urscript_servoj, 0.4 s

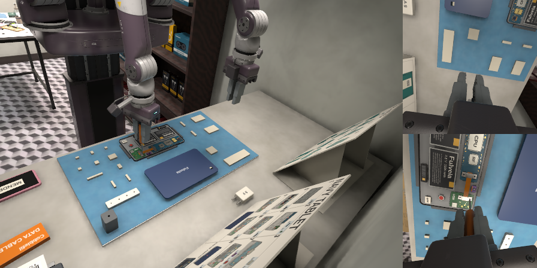R joints -19 41 30 97 2 11 -94, 407 -64 94, 1 1 -100, 94 35 1, 16. L joints 0 29 34 74 -1 42 -90, 514 201 217, 0 0 -100, -100 1 0, 14. Torso joints 868. Base. Camera 932 -361 578, -55 58 -60, 64 75 14
servoj([-0.3293, 0.7222, 0.5300, 1.6853, 0.0394, 0.1848, -1.6399]) # right
rq_move(211) # right
servoj([0.0053, 0.5081, 0.5969, 1.2925, -0.0142, 0.7350, -1.5761]) # left
rq_move(217) # left
set_torso([0.868])
set_base([0.000, 0.000, 0.0000])

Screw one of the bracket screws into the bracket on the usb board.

servoj([-0.3281, 0.7316, 0.5286, 1.6693, 0.0135, 0.1995, -0.6415]) # right
rq_move(231) # right
servoj([0.0048, 0.5081, 0.5964, 1.2921, -0.0145, 0.7360, -1.5754]) # left
